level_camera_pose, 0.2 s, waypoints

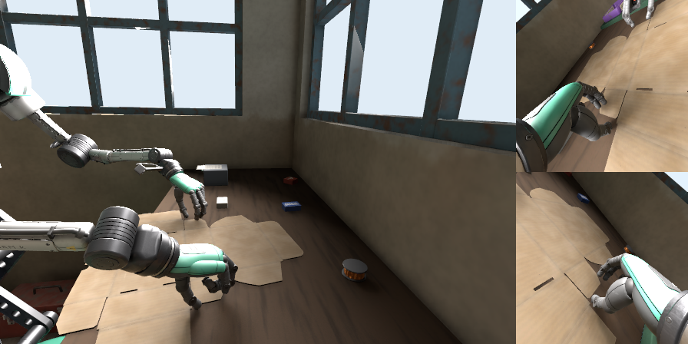R -84 340 398, 16 98 13, 77 -20 61, 39, tips 15 20 124, 24 74 125, 6 74 125, -10 40 66, -22 39 60. L -206 341 746, 15 99 -8, -87 17 46, 37, tips 14 -22 124, 24 -74 125, 6 -74 125, -10 -40 66, -22 -39 60. Base. Camera 360, 0 25 97, 100 -2 0
R479585349516598513577480561039t500500500i500500500m500500500r500500500l500500500 L448585436515599492413517546037t500500500i500500500m500500500r500500500l500500500 B500500500

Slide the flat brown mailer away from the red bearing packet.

R466586352517598511583480552040t500499500i500501500m500500501r500500499l501499500 L444585444512599489424516563040t501504501i500499500m500499501r500501500l501501500
